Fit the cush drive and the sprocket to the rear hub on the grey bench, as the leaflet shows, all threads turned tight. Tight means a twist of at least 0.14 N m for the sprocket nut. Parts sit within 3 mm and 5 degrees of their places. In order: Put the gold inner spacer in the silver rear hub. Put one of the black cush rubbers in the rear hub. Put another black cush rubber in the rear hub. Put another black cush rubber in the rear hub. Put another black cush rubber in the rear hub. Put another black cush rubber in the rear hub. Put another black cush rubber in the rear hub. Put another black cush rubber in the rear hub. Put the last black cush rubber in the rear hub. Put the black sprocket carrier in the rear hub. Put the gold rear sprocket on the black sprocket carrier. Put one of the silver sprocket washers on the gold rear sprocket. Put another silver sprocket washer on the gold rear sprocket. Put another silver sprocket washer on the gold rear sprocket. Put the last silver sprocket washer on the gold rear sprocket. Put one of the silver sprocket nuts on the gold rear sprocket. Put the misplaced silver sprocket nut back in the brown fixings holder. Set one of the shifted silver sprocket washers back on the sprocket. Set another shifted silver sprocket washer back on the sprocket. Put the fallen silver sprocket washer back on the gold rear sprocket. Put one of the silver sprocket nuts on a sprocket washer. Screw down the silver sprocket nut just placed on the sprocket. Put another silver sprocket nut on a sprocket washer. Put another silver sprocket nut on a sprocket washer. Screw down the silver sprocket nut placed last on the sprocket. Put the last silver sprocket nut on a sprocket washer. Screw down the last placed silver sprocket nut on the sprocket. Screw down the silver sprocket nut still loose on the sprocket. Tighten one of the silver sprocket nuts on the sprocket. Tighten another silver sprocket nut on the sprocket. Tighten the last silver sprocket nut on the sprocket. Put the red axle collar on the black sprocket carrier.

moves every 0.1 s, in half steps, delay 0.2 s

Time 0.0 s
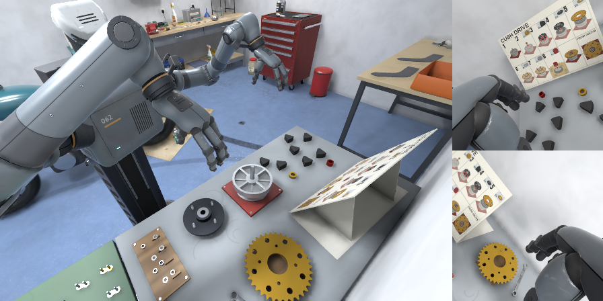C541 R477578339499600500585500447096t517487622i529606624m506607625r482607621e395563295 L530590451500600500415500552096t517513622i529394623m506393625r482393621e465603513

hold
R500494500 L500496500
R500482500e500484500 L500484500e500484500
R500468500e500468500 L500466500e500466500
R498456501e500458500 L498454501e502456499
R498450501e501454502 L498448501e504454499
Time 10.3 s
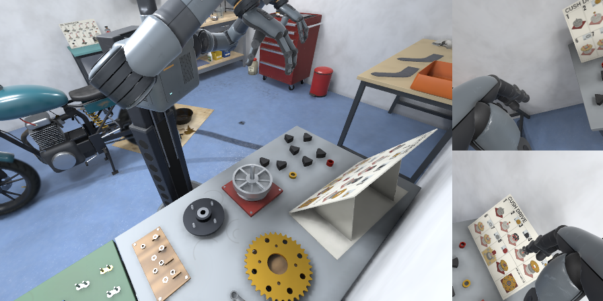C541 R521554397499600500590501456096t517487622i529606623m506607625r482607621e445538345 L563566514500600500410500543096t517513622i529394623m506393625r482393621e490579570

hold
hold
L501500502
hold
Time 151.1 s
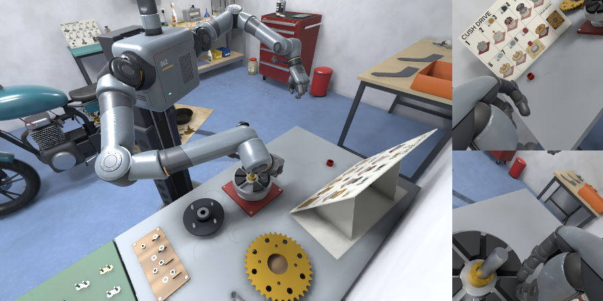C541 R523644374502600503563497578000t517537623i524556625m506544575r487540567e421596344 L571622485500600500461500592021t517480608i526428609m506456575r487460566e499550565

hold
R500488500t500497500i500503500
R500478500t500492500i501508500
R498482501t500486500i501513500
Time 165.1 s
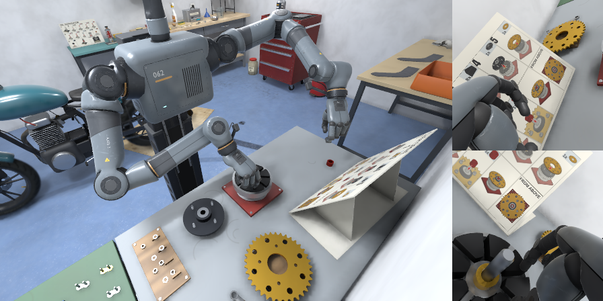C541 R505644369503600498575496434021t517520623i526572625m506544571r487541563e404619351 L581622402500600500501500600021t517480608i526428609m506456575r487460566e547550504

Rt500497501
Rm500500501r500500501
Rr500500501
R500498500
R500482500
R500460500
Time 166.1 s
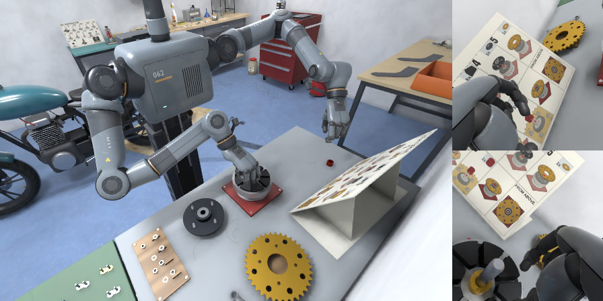C541 R505636369503600498575496434024t517517624i526571625m506544575r487540567e407618350 L581622402500600500501500600021t517480608i526428609m506456575r487460566e547550504

R500474500
hold
hold
hold
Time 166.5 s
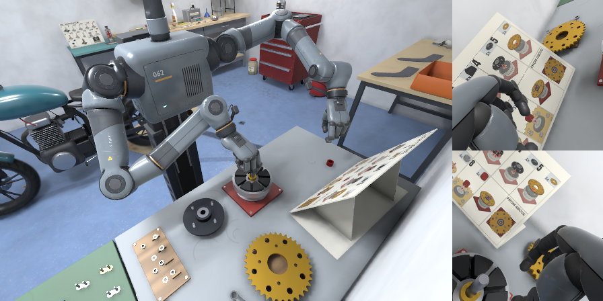C541 R505626369503600498575496434020t517521624i526571625m506544575r487540567e411616349 L581622402500600500501500600021t517480608i526428609m506456575r487460566e547550504

Rt500499500i500502501m500500501
Rt499492501i501511502m500501511
Rt499479501i502523502m500514534
Rt500470499i503527499m500544546
Rt500473497i502524497m500558538
Rm500549518
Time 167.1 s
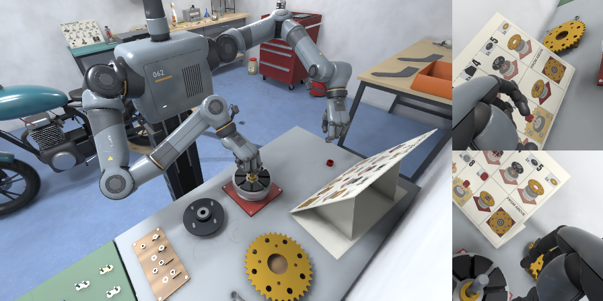C541 R505626369503600498575496434032t516515625i527582627m506545587r487540567e411616349 L581622402500600500501500600021t517480608i526428609m506456575r487460566e547550504

Ri501507498m500528503
Rm500511499
Rm500504499
hold
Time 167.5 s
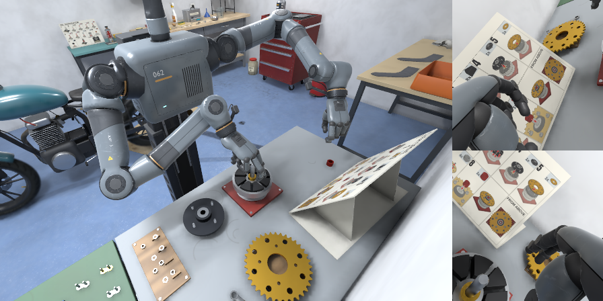C541 R505626369503600498575496434096t516489622i529605624m506603626r487540567e411616349 L581622402500600500501500600021t517480608i526428609m506456575r487460566e547550504

hold
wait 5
R495480497500504500500t500507502i500496501m500498500
R485466491500508500500t500511502i499489501m500493500
R464486483500516500500i499487501m500488500
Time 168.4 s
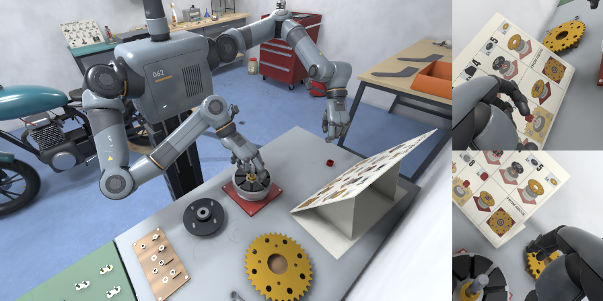C541 R505626369503600498574496433096t516488622i529606624m506607625r487540567e411616349 L581622402500600500501500600021t517480608i526428609m506456575r487460566e547550504

R443514472500526500500i499495500m500488500
R429536465501534502500t500503500i500496500m500495500
R426546462501534502500t500503500m500496500e426510509
R428548463500534500500e422506510
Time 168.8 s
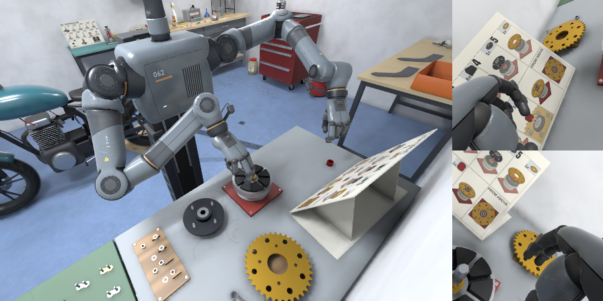C541 R494626363502600498560497420079t517499624i528594625m506594625r487540567e403619350 L581622402500600500501500600021t517480608i526428609m506456575r487460566e547550504

R428550463500534500500t500502500m500497500r500500499e422504517
R428550463501534502500m500499500r500501500e425502522
R428552463501534502500t500502500i500499500m500499500r500500499e428498523
R438556469501530502500t500506500i500497500m500497500r500500498e436496523
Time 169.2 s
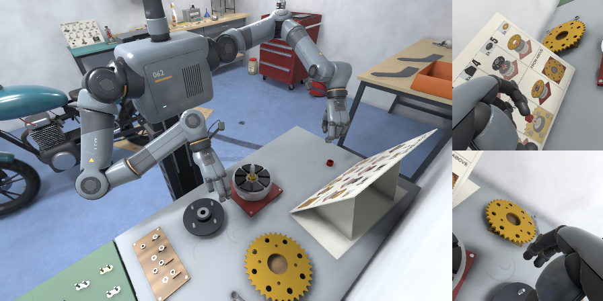C541 R478637355502600498538497408074t517501624i528592625m506592625r487540566e386619354 L581622402500600500501500600021t517480608i526428609m506456575r487460566e547550504

R450560476501524502500t500500499i500501500m500501500r500500501e448496522
R471552485498514501500t500498500i500501500m500501500r500500501
R488540493
R498522499500502500500t500498500
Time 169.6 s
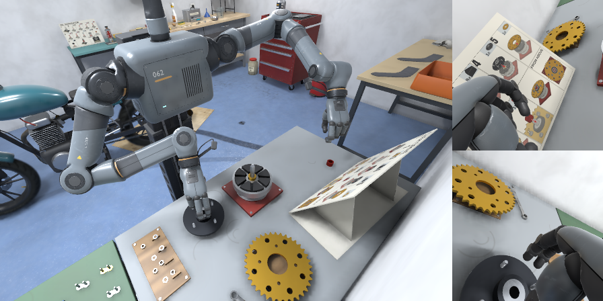C541 R467648350500600498522498402070t517504624i528591625m506591625r487540566e376619358 L581622402500600500501500600021t517480608i526428609m506456575r487460566e547550504

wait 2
R500500500
R500502500t500503500i500498500m500497500
R500512500i500499500m500499500
R502522501t500507500i500497500m500497500r500500498
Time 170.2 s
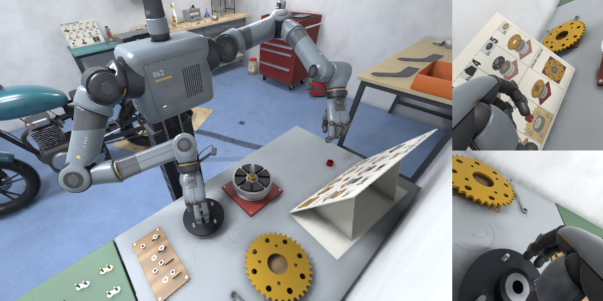C541 R467652349501600498520498402074t517501624i528592625m506592625r487540567e373619359 L581622402500600500501500600021t517480608i526428609m506456575r487460566e547550504

R502526501t500501500i500501500m500499500r500499500
R501524502t500504500i500498500m500497500r500500499
R500514500t500499500i500498500m500498500r500500501
hold
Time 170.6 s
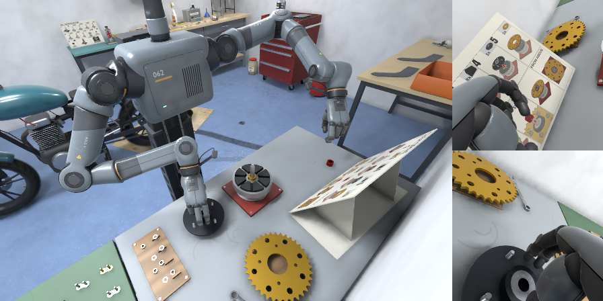C541 R467656349501600498520498402067t517506624i527590625m506590625r487540566e373619360 L581622402500600500501500600021t517480608i526428609m506456575r487460566e547550504

hold
hold
Rt500505500i500495500m500495500
hold
Rm500495500
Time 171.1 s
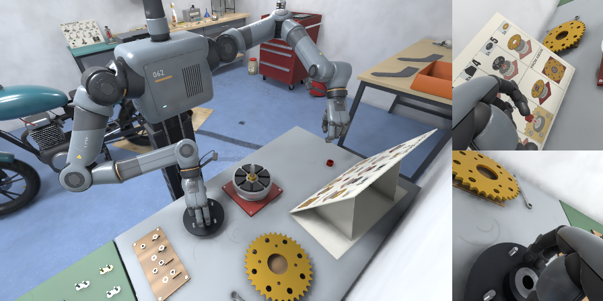C541 R467658349501600498520498402066t517506624i527588625m506588625r487540567e373619360 L581622402500600500501500600021t517480608i526428609m506456575r487460566e547550504

Rt500504500i500495500m500495500
Rt500504500i500495500m500495500
Rt500504500m500495500
Rt500504500i500495500m500495500
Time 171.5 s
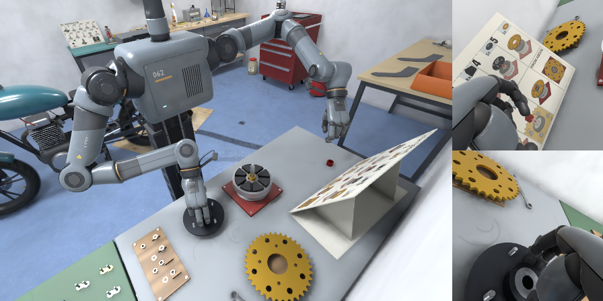C541 R467658349501600498520498402054t517511624i527582625m506581625r487540567e373619360 L581622402500600500501500600021t517480608i526428609m506456575r487460566e547550504

Rt500499500i500495500m500500499
Rt500501500i500499500m500499500
Rt501515498i500494499m500493498r500500499
Rt502531494i499487498m500485497r500500497
Rt503540489i499481496m500481494
R498500501r500500497
Rt503539488i498479495m500479493r500500497
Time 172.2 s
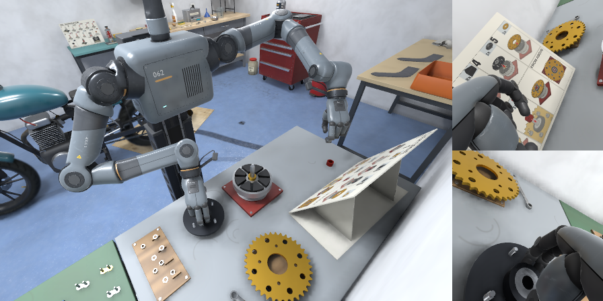C541 R467658349501600498520498402047t517514623i526578625m506578624r487540566e373619360 L581622402500600500501500600021t517480608i526428609m506456575r487460566e547550504

Rr500500497
Rr500500497
hold
R502488501500498500500r500501497
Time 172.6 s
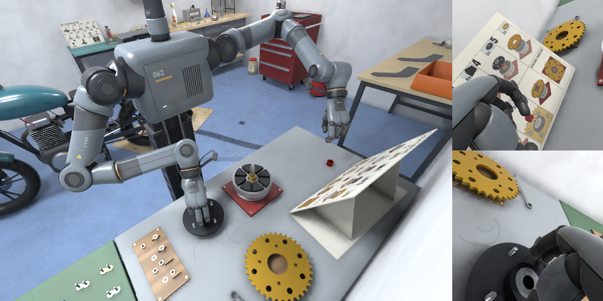C541 R467658349501600498520498402045t516516623i526577625m506578624r487540561e372619360 L581622402500600500501500600021t517480608i526428609m506456575r487460566e547550504

R505466503500496500500e507496488
R513442509500488500500e515494479
R525428518500476500500t506539488r500501498e522492475
R536430526498468501500e530494473
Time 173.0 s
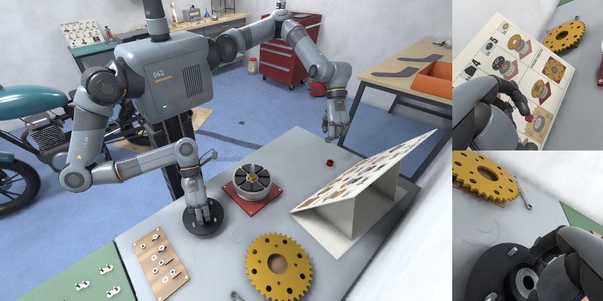C541 R467655350500600498522498402045t515516624i526577625m506578624r487541558e373619359 L581622402500600500501500600021t517480608i526428609m506456575r487460566e547550504

R538442527498466501500e531494475
R539450529500466500500e528494474
R539452529501464498500
R539452529499464498500
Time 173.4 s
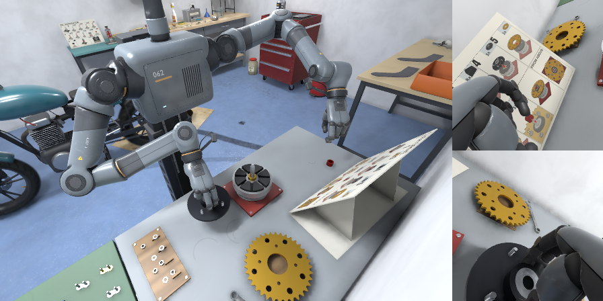C541 R475641355501600497545497411045t516516624i526577625m506578624r487542557e381617353 L581622402500600500501500600021t517480608i526428609m506456575r487460566e547550504

R539454529500464500500
R541454529500464500500
R543456528499464498500
R541460530502466499500
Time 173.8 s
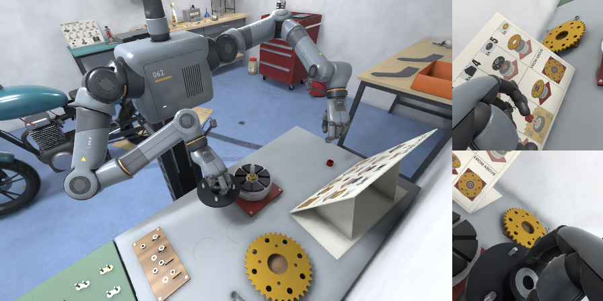C541 R483632361502600498565497424045t516516624i526577625m506578624r487542556e386616349 L581622402500600500501500600021t517480608i526428609m506456575r487460566e547550504

R542462532502466499500
R544466532499464498500e546484479
R546470533499464498500
R549476535500466500500
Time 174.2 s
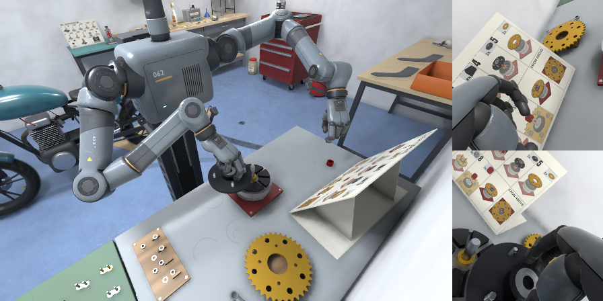C541 R492624367502600499583497444045t516516624i526577625m506578624r487542556e396614345 L581622402500600500501500600021t517480608i526428609m506456575r487460566e547550504

R551480536502466499500
R549490535501466498500
R546504533499466498500
R534518526500476500500
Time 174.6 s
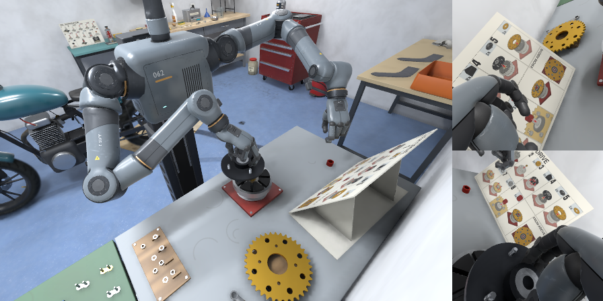C541 R505619376503600500596497472045t516516624i526577625m506578624r487542556e409611342 L581622402500600500501500600021t517480608i526428609m506456575r487460566e547550504

R518530514500488500500
R505528505501496498500
hold
hold
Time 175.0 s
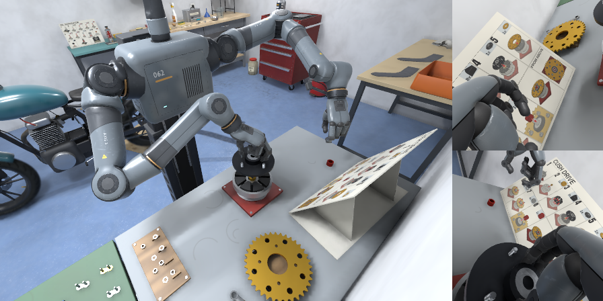C541 R511623380503600500599497487045t516516624i526577625m506578624r487542556e412611343 L581622402500600500501500600021t517480608i526428609m506456575r487460566e547550504

hold
hold
R498506501499500502500
R496514499499498502500
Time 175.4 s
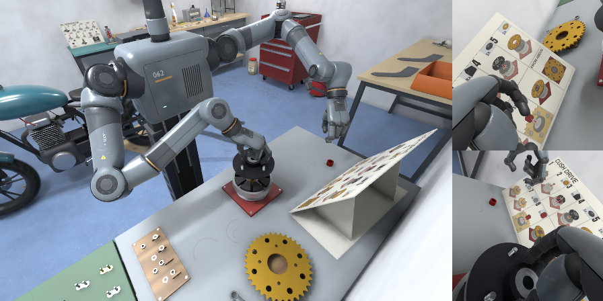C541 R511625380504600501599496487045t516516624i526577625m506578624r487542556e411611343 L581622402500600500501500600021t517480608i526428609m506456575r487460566e547550504

R496514501
R496512501
R498516501
R498522501
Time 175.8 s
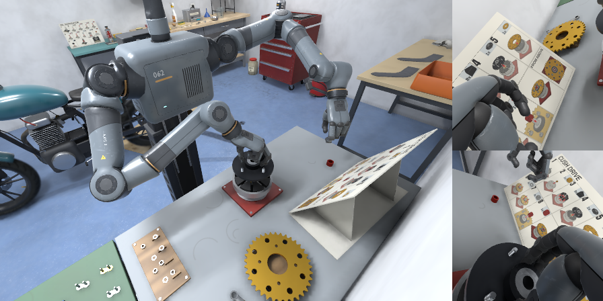C541 R511628380503600500599497488045t516516624i526577625m506578624r487542556e410612343 L581622402500600500501500600021t517480608i526428609m506456575r487460566e547550504

R498526501
R500526500
R498516501
R498502501
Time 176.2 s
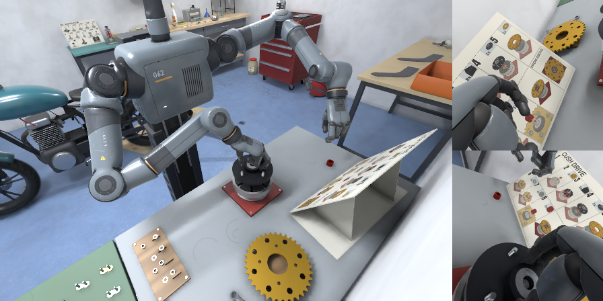C541 R510633380503600500599497488045t516516624i526577625m506578624r487542556e407613344 L581622402500600500501500600021t517480608i526428609m506456575r487460566e547550504

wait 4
R498494501
hold
hold
hold
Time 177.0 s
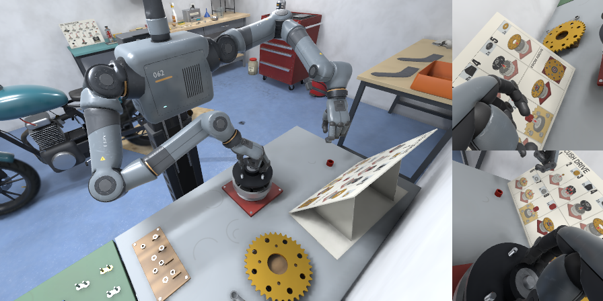C541 R510636380503600500599497488045t516516624i526577625m506578624r487542556e407614345 L581622402500600500501500600021t517480608i526428609m506456575r487460566e547550504

R498498501
R498502501
R498506501
R498508501
R498508501
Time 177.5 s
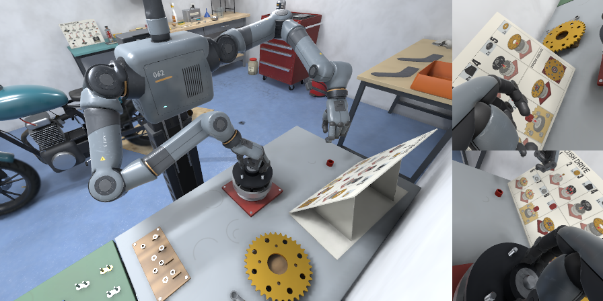C541 R510637380503600500599497488045t516516624i526577625m506578624r487542556e406614345 L581622402500600500501500600021t517480608i526428609m506456575r487460566e547550504

R498508501
R498506501
R498506501
R498508501
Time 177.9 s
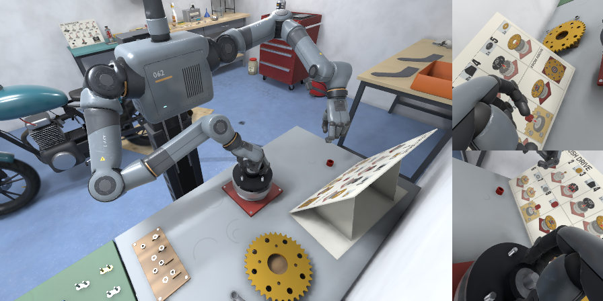C541 R510639380503600500599497488045t517516624i526577625m506578624r487542556e406615346 L581622402500600500501500600021t517480608i526428609m506456575r487460566e547550504

R498508501
R498504501
hold
hold
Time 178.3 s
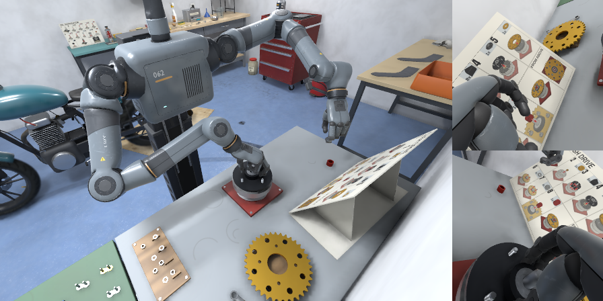C541 R510641380503600500599497488045t517516624i526577625m506578624r487542556e405615346 L581622402500600500501500600021t517480608i526428609m506456575r487460566e547550504

R498502501t502521496i499490498m500489497
Rt500499500i500499500m500499500
Ri500501500m500501500
Rt500498500i500501500m500501500
Rt500499500i500502500m500502500
Rt500498500i500502500m500502500
Rt500491500i501508500m500508500r500499504
Rt500493500i501509500m500510500r500498506
Rt500495500i501506500m500506500r500499508
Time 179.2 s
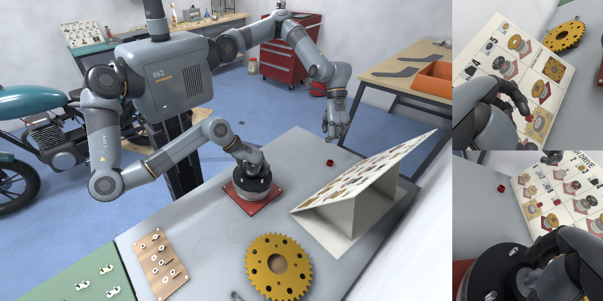C541 R510641380503600500599497488051t517513624i527580625m506581625r487542556e405615346 L581622402500600500501500600021t517480608i526428609m506456575r487460566e547550504

Rt500499500i500501500m500501500
Rt500501500i500498500m500497500r500500504
hold
Rr500500502
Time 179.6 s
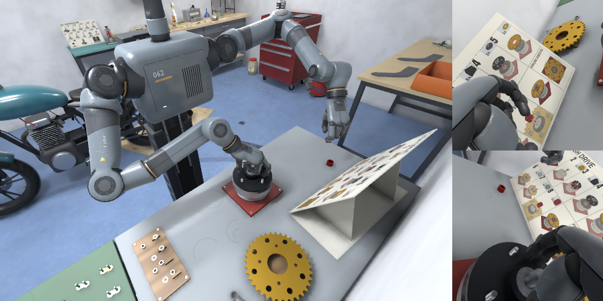C541 R510642380503600500599497488066t517506624i527588625m506589625r487541564e405615346 L581622402500600500501500600021t517480608i526428609m506456575r487460566e547550504

Rr500500501
hold
Lt500500501i500499502
Lt500505507i500492510
Lt500516514i502480515
Lt500528514i502473513
Lt500527508i502478506
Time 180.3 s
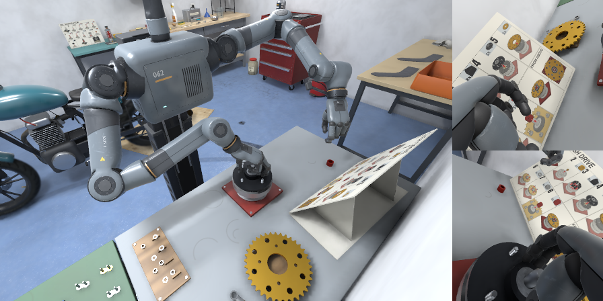C541 R510641380503600500599497488063t517507624i527586625m506587625r487540567e405615346 L581622402500600500501500600026t517482612i527423615m506456575r487460566e547550504

Li501486500
Lt500508498
Lt500504499
hold
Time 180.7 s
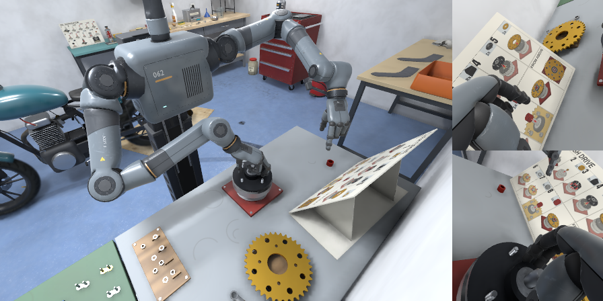C541 R510641380503600500599497488063t517507624i527586625m506587625r487540567e405615346 L581622402500600500501500600067t517510623i529397624m506456575r487460566e547550504

hold
hold
R500482500
R500462500e513486488
R500448500
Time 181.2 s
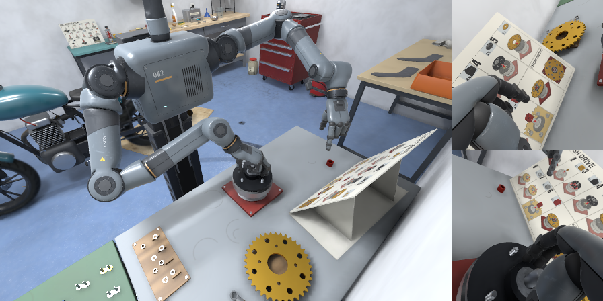C541 R510641380503600500599498488063t517507624i527586625m506587625r487540567e405615346 L581622402500600500501500600071t517513622i529395624m506456575r487460566e547550504

R500444500
R501450502
R500462500
R500478500
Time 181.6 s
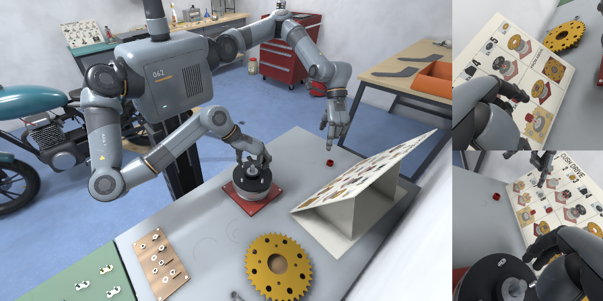C541 R510630380503600500599497488063t517507624i527586625m506587625r487540567e408612344 L581622402500600500501500600071t517513622i529395624m506456575r487460566e547550504

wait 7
R500500500i500501500m500499500
Rt500495500i500506501m500487496
Rt500488500i501513501m500467480
R500500500t500483499i501516499m500461462
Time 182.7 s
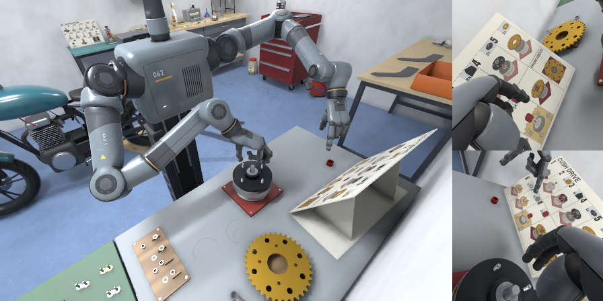C541 R510626380503600500599497488063t517507624i527586625m506586625r487540567e410611343 L581622402500600500501500600071t517513622i529395624m506456575r487460566e547550504

Rt500484498i501513498m500471459
Rm500488473
hold
Rm500499494
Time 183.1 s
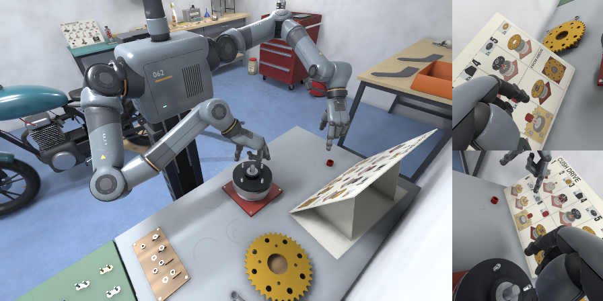C541 R510626380503600500599497488069t516489623i529604624m506545585r487540567e410611343 L581622402500600500501500600071t517513622i529395624m506456575r487460566e547550504

Rm500500495
R499488498t500505502i499495502 L497488497500498500500t500495501i499510501
R500468492t500511502i499489502 L494468491500494500500t500489502i498516502
R501464467500504500500t500511502i499489501 L484464477500486500500i498515501
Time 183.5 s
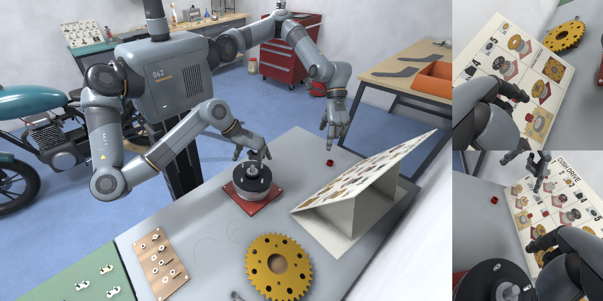C541 R510626380503600500599497488071t516487622i529606624m506544576r487540567e410611343 L581622402500600500500500600071t517513622i529395624m506456575r487460566e547550504

R501478434501510502500t500510501i499489500 L470478458500476500500t500488501i499512500
R503494408501512502500t500511500i499491499 L458496443500468500500t500488500i499510500
R502506398500512500500t500509500i499490500 L455508438500464500500t500490500i499511500
R503514394499512498500t500509500i499489500 L454514436500462500500t500490500i499505500
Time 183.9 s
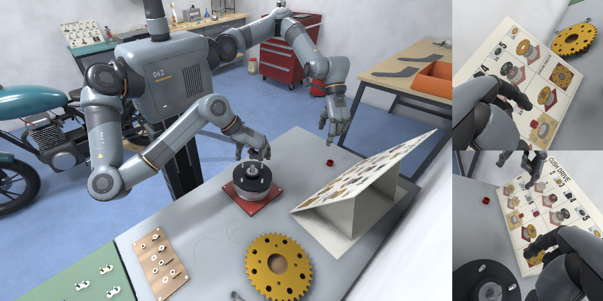C541 R511620373502600500599498484054t517498624i528593625m506544575r487540567e410609341 L577616398500600500490500599051t517502624i527412625m506456575r487460566e547549504

R504514398499512498500t500510500i499490500 L456514437499462498500t500490500i500504500
R504514398500514500500t500509500i499496500 L456514437498462499500t500499500i500502500
R502514398500514500500t500498500 L456514437498464499500t500497500i499507499m500500497r500500498
R501514396500514500500t500505499i499490498m500500499r500500499 L456514437499464498500t500500499i500502500m500500501r500500501
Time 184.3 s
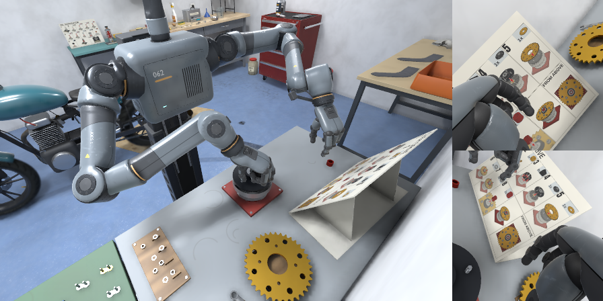C541 R512623348502600500597498474034t517511624i526579625m506544575r487540567e403605337 L567619382500600500459500591032t517487624i526421625m506456575r487460566e554568494

R501514396500514500500t500498500i500498500m500499500r500500501 L456514437499462498500t500497500m500500501r500500501
R504514398498512499500t500502499i500499500m500500501r500500501e499482488 L457514439499462498500t500501500
R504514398498512499500t501505499i500497500m500500501r500499500 L455514439499464498500t500497500
R502514398500512500500t500503500i500501500r500500499 L457514439499464498500
